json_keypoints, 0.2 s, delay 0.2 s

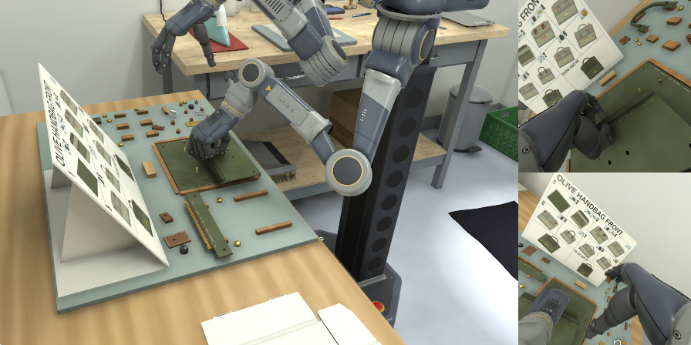R 483 -8 265, 0 0 -100, 100 0 0, 96, tips 15 -12 123, 21 106 124, 4 106 125, -13 107 122, -28 104 102. L 455 46 41, 0 0 -100, -100 1 0, 2, tips 18 -34 106, 19 -57 108, 6 -45 63, -10 -43 56, -22 -41 51. Base. Camera 758 961 640, -36 -75 -55, -91 41 4
{"right": {"points": [483.2, -7.9, 385.2, 425.0, -8.4, 265.4, 541.0, -8.4, 265.1], "thumb": [14.9, -12.0, 123.1], "index": [21.1, 105.6, 124.2], "middle": [3.9, 106.3, 125.3], "ring": [-12.5, 106.7, 121.6], "little": [-28.1, 104.3, 102.2]}, "left": {"points": [455.8, 45.4, 161.4, 444.2, 46.0, 41.5, 466.3, 45.9, 41.4], "thumb": [18.1, -34.0, 106.1], "index": [19.1, -56.9, 107.7], "middle": [6.3, -45.3, 62.6], "ring": [-9.9, -42.6, 56.1], "little": [-21.8, -41.1, 50.9]}, "base": [0.0, 0.0, 0.000]}

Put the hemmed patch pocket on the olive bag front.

{"right": {"points": [483.1, -7.9, 385.0, 424.8, -8.4, 265.1, 540.8, -8.4, 264.8]}, "left": {"points": [457.8, 4.5, 161.0, 447.5, 4.7, 41.0, 467.5, 4.6, 41.0], "thumb": [18.2, -38.9, 103.8], "index": [20.0, -51.1, 104.7], "middle": [6.3, -44.9, 62.8], "ring": [-10.3, -42.0, 56.4], "little": [-21.1, -40.3, 51.6]}}
